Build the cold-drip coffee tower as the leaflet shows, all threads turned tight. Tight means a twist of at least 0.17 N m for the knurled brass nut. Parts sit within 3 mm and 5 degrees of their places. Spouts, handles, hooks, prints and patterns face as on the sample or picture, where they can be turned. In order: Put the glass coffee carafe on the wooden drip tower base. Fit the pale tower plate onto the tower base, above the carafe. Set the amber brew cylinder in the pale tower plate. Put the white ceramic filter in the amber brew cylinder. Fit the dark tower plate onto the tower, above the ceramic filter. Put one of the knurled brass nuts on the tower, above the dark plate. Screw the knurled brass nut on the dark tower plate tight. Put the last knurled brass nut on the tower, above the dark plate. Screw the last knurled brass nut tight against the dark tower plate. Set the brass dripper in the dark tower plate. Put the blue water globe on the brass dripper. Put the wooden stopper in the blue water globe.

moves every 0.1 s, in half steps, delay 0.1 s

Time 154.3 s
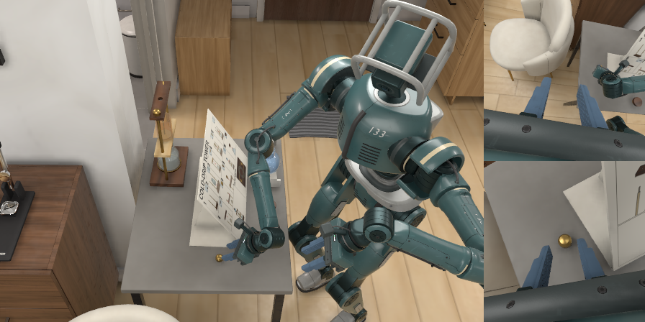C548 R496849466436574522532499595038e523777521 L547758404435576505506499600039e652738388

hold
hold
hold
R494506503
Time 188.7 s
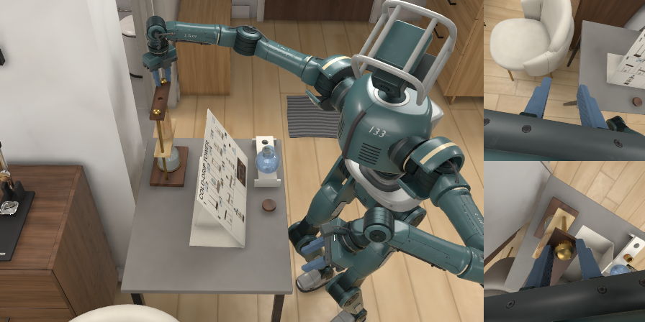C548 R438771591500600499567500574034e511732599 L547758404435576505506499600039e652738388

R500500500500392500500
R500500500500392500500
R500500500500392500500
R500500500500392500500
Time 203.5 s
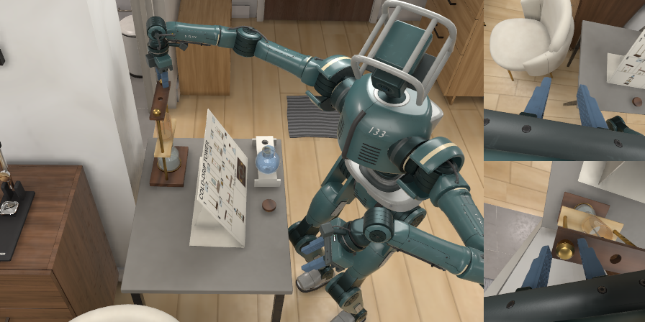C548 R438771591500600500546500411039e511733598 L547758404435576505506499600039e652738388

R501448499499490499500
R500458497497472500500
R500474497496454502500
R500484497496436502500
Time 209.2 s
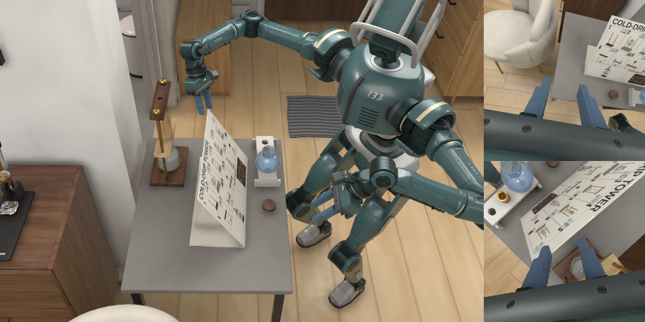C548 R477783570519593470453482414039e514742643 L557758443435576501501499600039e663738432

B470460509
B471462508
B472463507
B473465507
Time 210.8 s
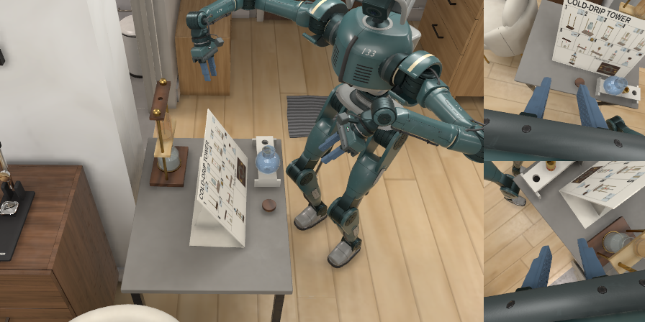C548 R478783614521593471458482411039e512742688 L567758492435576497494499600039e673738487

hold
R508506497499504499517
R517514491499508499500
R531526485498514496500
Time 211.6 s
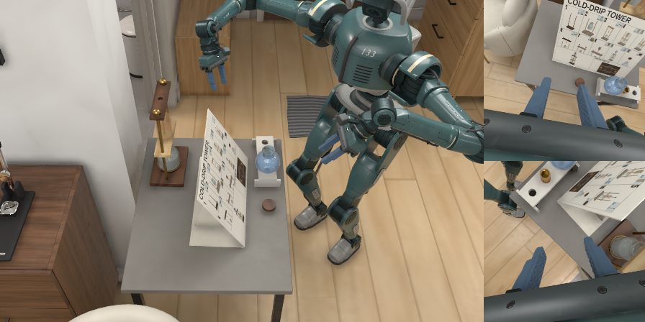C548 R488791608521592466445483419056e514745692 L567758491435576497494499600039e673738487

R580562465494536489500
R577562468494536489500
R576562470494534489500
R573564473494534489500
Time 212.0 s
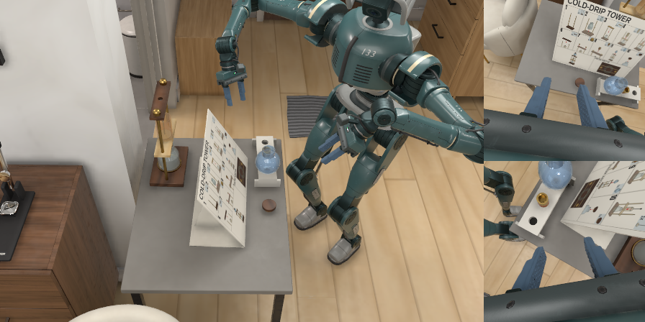C548 R504804601518589457425485436056e516748695 L567758491435576497494499600039e673738487

R571566474494534489500
R566566474494536489500
R559566470494536489500e490524479
R551566466494534489500
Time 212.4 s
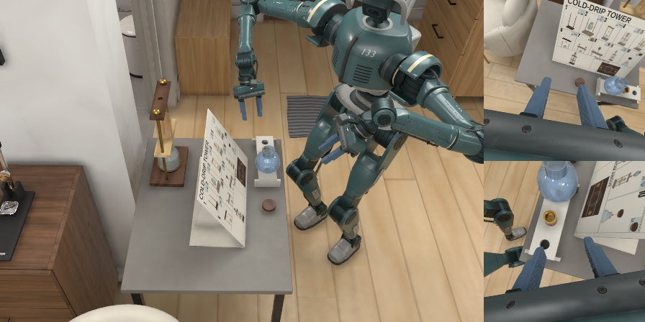C548 R519819595513585450410489458056e516752695 L567758491435576497494499600039e673738487

R541566465495534487500
R534560467495532487500
R526552470495528490500
R516538477496520493500
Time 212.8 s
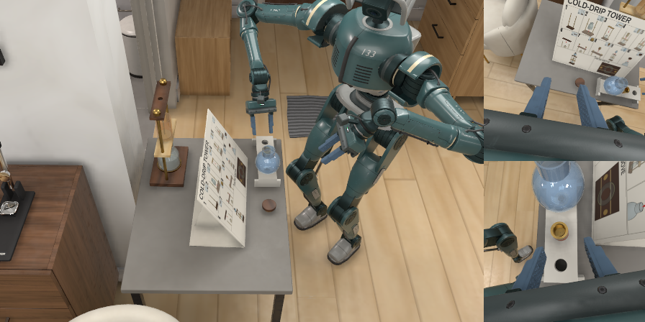C548 R529832588508583444402496481056e514761688 L567758491435576497494499600039e673739487

R508524486497512497500
R504510496499506499500
R501502499
hold
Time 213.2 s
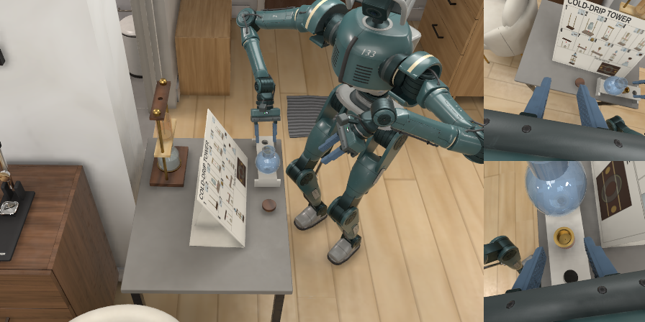C548 R531838584505581442400499491056e514767685 L567758491435576497494499600039e673739487

hold
hold
R500510494
R501520487
R502532477
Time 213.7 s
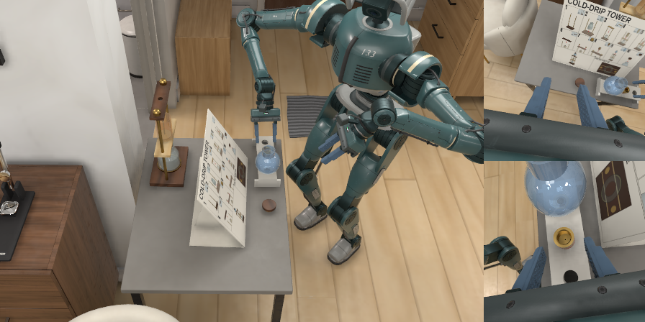C548 R531839584504581441400499491056e514767684 L567758491435576497494499600039e673739487

R503536473
R502532477
R501524482
R501514490
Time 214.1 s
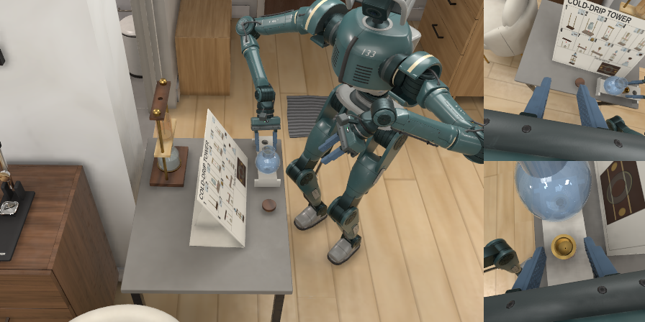C548 R532846579505581442400499491056e514773679 L567758491435576497494499600039e673739487

hold
hold
R499500501500500500460
R499500501500500500460
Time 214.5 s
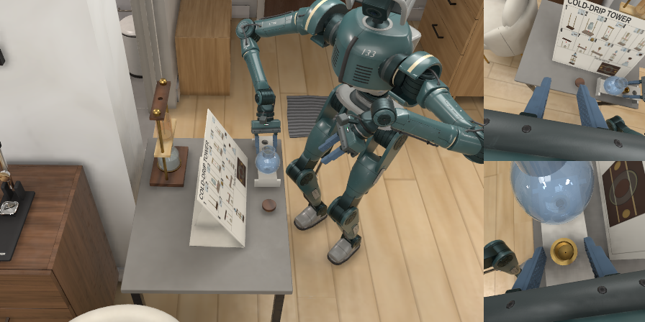C548 R532847578505581442400499491056e514774677 L567758491435576497494499600039e673739487

R500500500500500500460
R500500500500500500460
R500500500500500500466
hold
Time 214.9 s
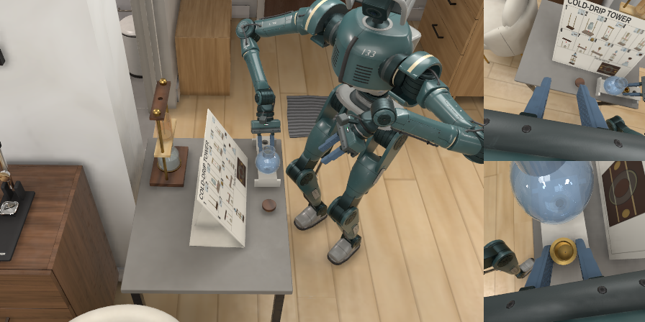C548 R532847578505581442400499491033e514774677 L567758491435576497494499600039e673739487

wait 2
R500488500e494488497
R500474500
R499452499
R497434500
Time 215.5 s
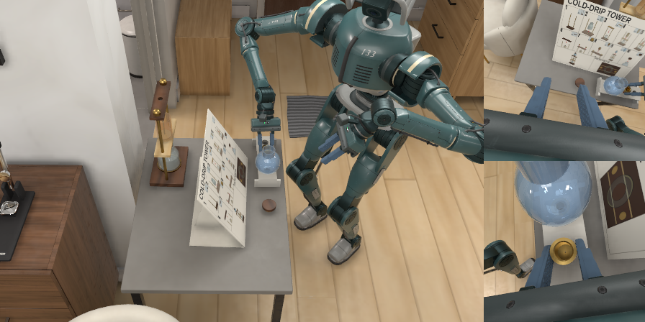C548 R532844578504581442400499491033e513772677 L567758491435576497494499600039e673738487

R487424499500506500500
R473424499500512500500
R452422499500520500500
R433418495500526500500
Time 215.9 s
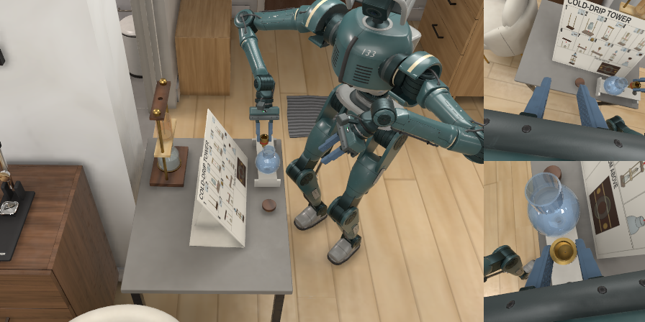C548 R528828578501581441400499497033e512766680 L567758491435576497494499600039e673738487

R423418494500530500500e493460507
R422416495500530500500e493460504
R421416497500530500500e493462502
R421418497500530500500
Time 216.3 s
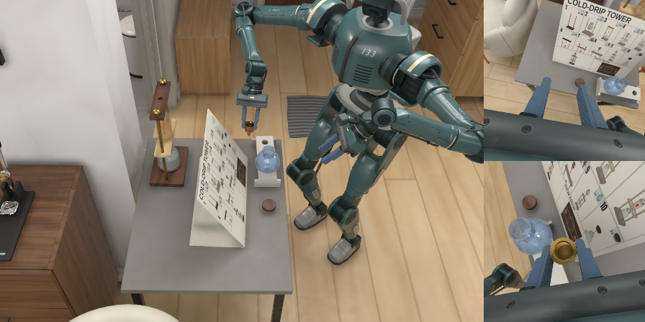C548 R512811577489581443402499518033e511758682 L567758491435576497494499600039e673738487

R422418495500528500500
R422418495500526500500
R422420492499522501500
R421420494499522501500
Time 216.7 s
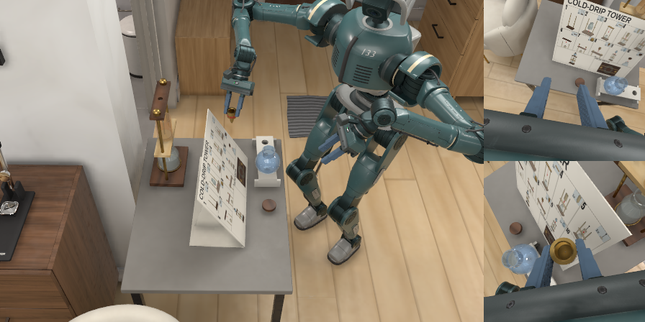C548 R495793576478581446407500538033e509752681 L567758491435576497494499600039e673738487

R421420494501520501500
R419420492501520501500
R416424490500520500500
R413428490499520501500
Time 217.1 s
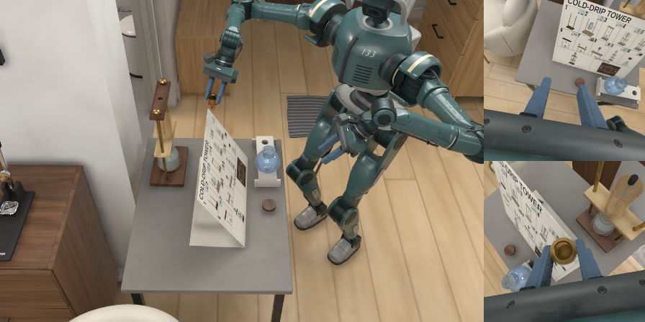C548 R479776575470581450414500551033e507747676 L567758491435576497494499600039e673738487

R408436490499520501500e489470456 Le500500500
R402444490499522501500
R398454489499524501500
R396464487500524503500
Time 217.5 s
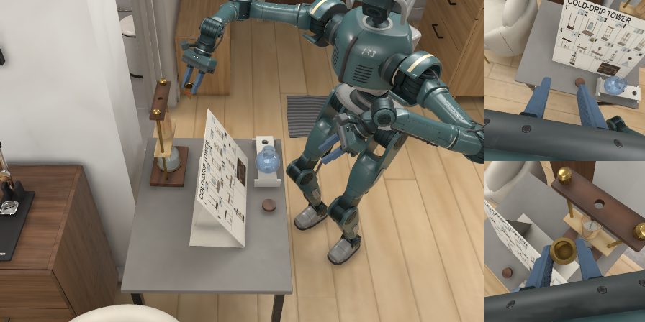C548 R459763573463581454423501563033e504741666 L567758491435576497494499600039e673738487

R403478489501520501500
R416486490501518501500
R440494493499514501500
R463498495500508503500
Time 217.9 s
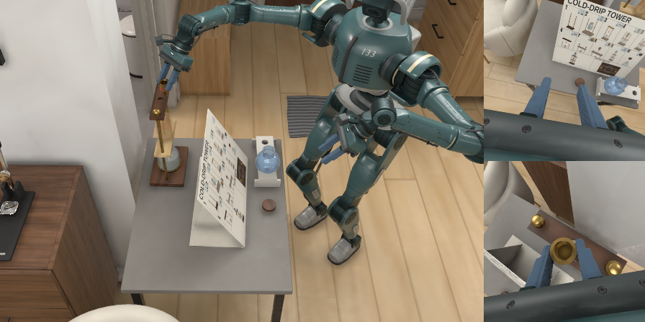C548 R440759570457581461432500574033e503737653 L567758491435576497494499600039e673738487

R483498498
R496498499
hold
hold
R499508499
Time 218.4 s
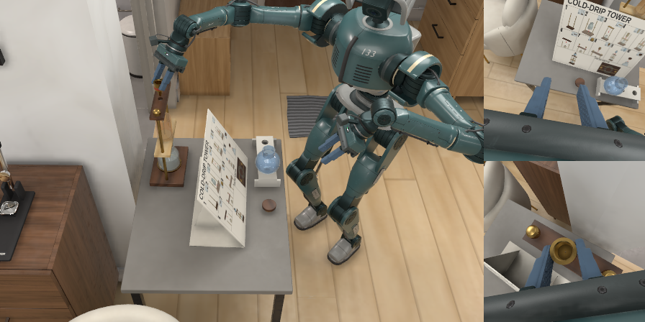C548 R437759570456581462434500575033e503736649 L567758491435576497494499600039e673738487

R499516499497500500500
R499520499
R499522501
R500530500
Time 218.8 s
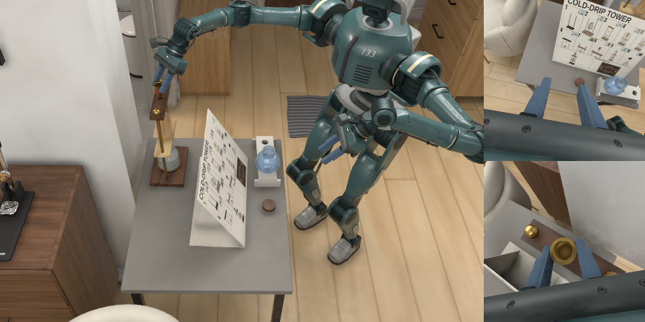C548 R436762570456580461434500575033e503738650 L567758491435576497494499600039e673738487

R500536500
R500532500
R500524500
hold
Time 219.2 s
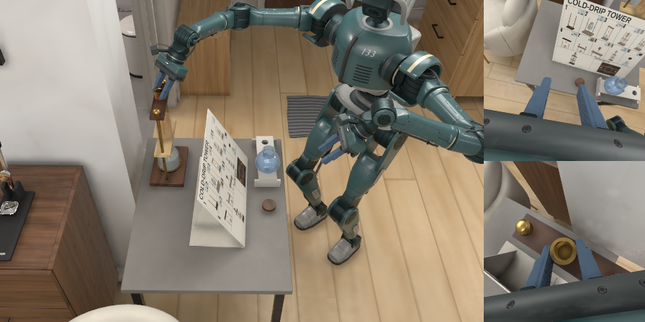C548 R436768570456581461434500575033e503741651 L567758491435576497494499600039e673738487

R501504501
hold
hold
R500502500501500499519
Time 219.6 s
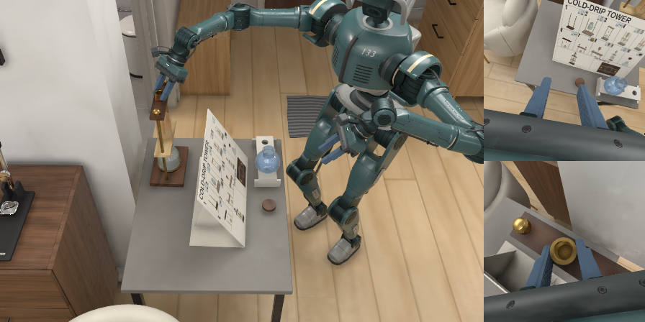C548 R436770570455580461434500575033e503742651 L567758491435576497494499600039e673738487

hold
hold
hold
hold
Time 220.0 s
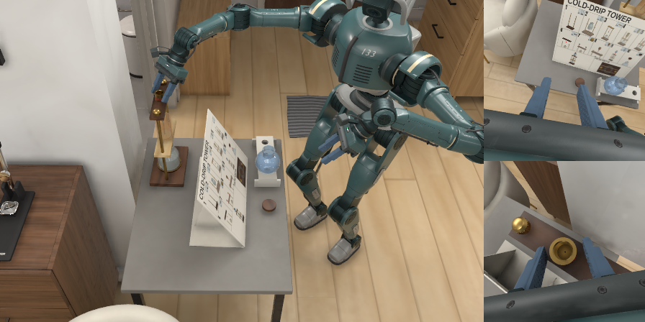C548 R436770570456581461434500575052e503742651 L567758491435576497494499600039e673738487

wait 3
R504492504
R512480511
R520462519
R532452525500500500518
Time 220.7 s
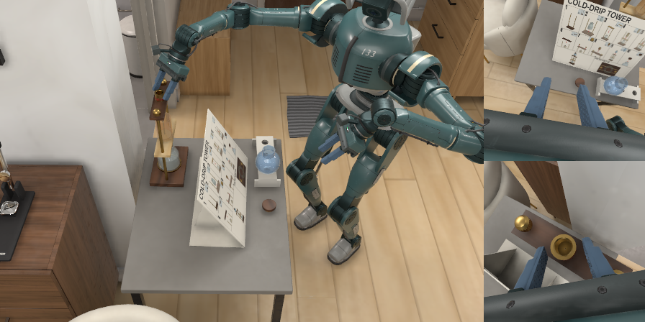C548 R438767571456581461434500575052e503741652 L567758491435576497494499600039e673738487

R547464520500498500500
R560490512500496500500
R575516505500494500500
R589534499500490500500
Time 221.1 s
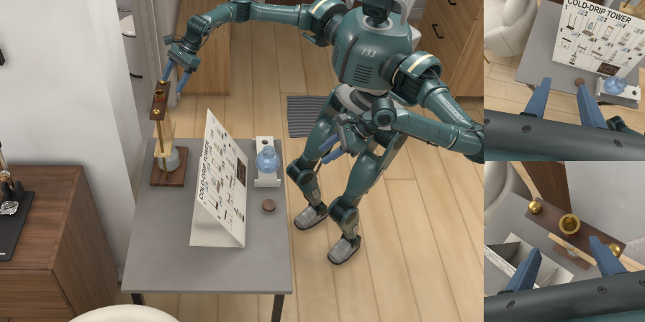C548 R449762575456580460433500574070e504739660 L567758491435576497494499600039e673738487

R599544497500488500500
R602546497501490499500e507512534
R602548497501490499500e505508527
R600548496500488497500
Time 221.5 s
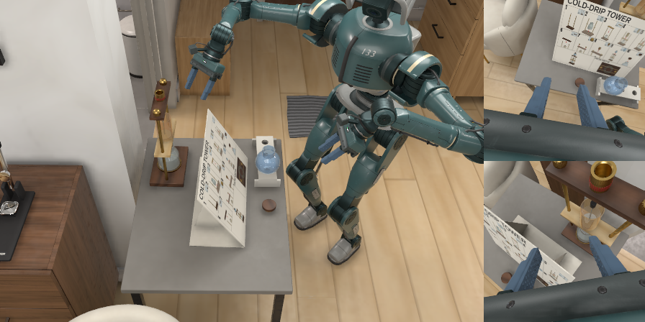C548 R469771574459581457428499569070e505743669 L567758491435576497494499600039e673738487

R599550494499486499500
R600552493500486500500
R600554493501486499500
R597554493501484499500
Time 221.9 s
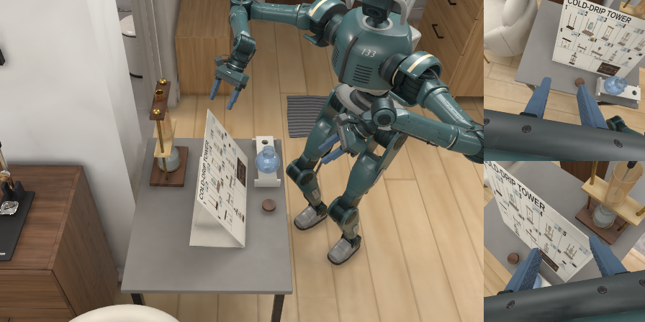C548 R490781573463580453421499562070e506746673 L567758491435576497494499600039e673739487

R596558492501482499500
R595560490500482500500
R593562489499482499500
R592564490499482499500e499530477
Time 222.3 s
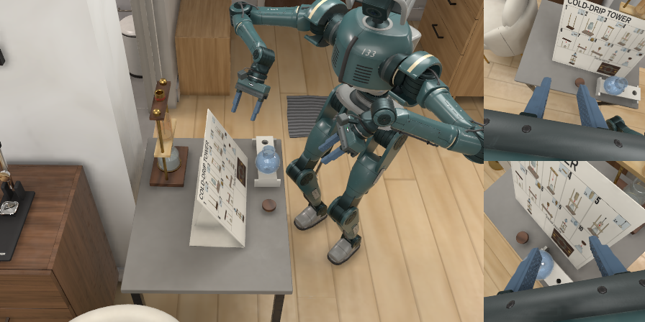C548 R510794571469581450414499552070e506752671 L567758491435576497494499600039e673739487

R589566488500482500500
R583568482500480500500
R567568475501482499500
R549562475501484499500
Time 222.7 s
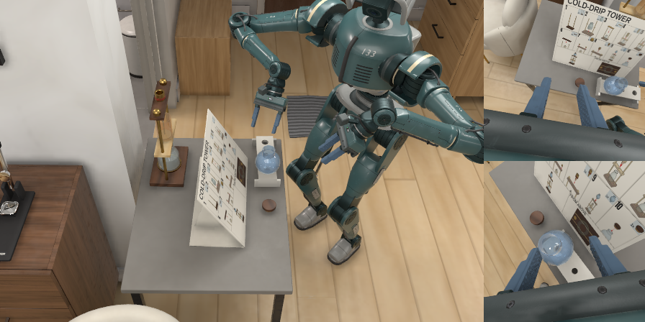C548 R528808568476581446408499539070e506759664 L567758491435576497494499600039e673738487

R529546478500490500500
R515530484500494500500
hold
R501504499500498500500
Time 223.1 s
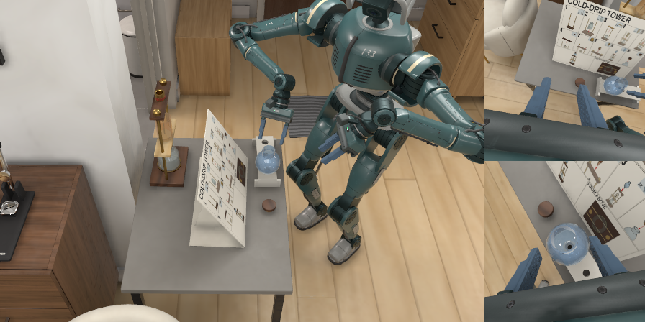C548 R534817563480581445406499533070e507766658 L567758491435576497494499600039e673738487

hold
R500500500
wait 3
R499498499
hold
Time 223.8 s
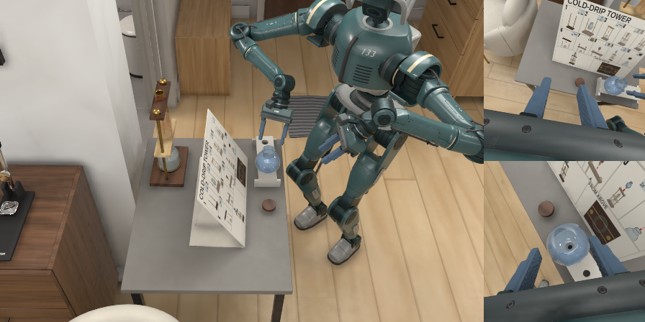C548 R534817563480581445406499533070e507767658 L567758491435576497494499600039e673738487

hold
hold
R497510494e500500494
R495520487e500504489
R494530480e502512483
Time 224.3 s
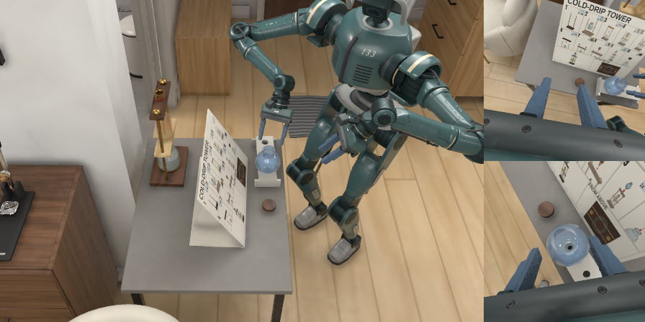C548 R533817563480581445406499533070e507766658 L567758491435576497494499600039e673738487

R492536476e505518483
R494534478e505516483
R495524485
R497512492
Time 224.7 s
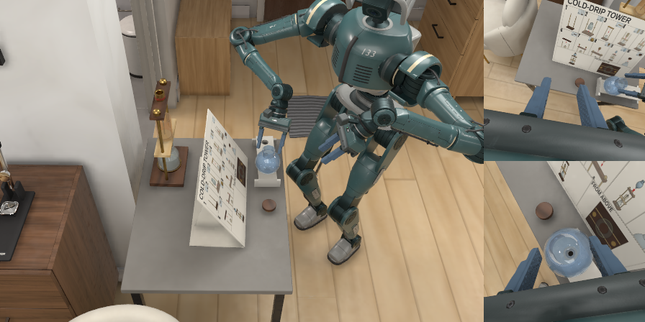C548 R532824558480581445406499533070e508769654 L567758491435576497494499600039e673738487

hold
hold
R501500501500500500460
R500500500500500500460
